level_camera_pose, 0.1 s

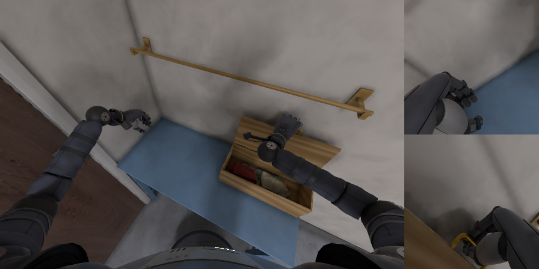R 369 499 440, 62 63 47, 30 -75 59, 0, tips 15 39 124, 21 51 126, 4 51 125, -13 54 122, -27 53 110. L -273 558 478, 14 99 8, -45 14 -88, 24, tips 15 -27 124, 21 -66 125, 4 -66 126, -13 -66 122, -28 -69 109. Base. Head 0 52. Camera 836, 0 79 61, 100 0 0
R592625360562563547530425559000t500500500i500500500m500500500r500500500l500500500 L432640370514599508455514412024t500500500i500500500m500500500r500500500l500500500 B500500500 E500500

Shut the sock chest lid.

Rt503520491i499492495m500497497r501497499l500497500 Lt500501501
